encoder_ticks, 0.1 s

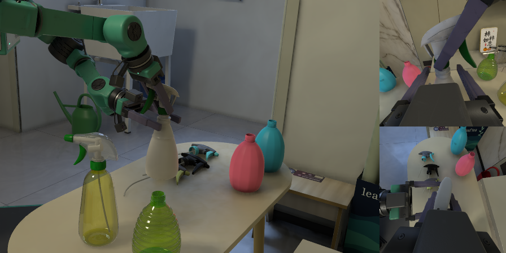R joints 81 83 -91 121 80 -49 8, 509 -270 243, 46 29 -84, 53 -85 0, 30. L joints 51 -6 -96 51 -64 -23 128, 518 -275 204, 67 -72 -18, -73 -68 0, 72. Torso joints 562. Camera 325 -1291 533, 23 92 -31, 97 -22 6
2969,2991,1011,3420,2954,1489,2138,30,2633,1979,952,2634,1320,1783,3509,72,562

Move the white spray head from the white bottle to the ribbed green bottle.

2969,2991,1012,3420,2954,1489,2138,0,2632,1981,952,2638,1324,1782,3503,64,562
